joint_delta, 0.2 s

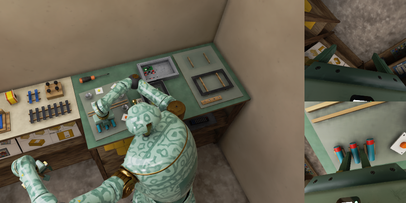R joints 112 11 -75 106 141 -133 -6, 482 4 825, 0 -1 -100, -51 -86 0, 27. L joints 7 126 11 99 152 -92 42, 525 440 880, 0 -1 -100, -1 100 -1, 110. Torso joints 89. Base. Camera -64 423 2138, 27 -46 -85, -82 -57 5

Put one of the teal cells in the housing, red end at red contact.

R502501499502501502504482 B500500500
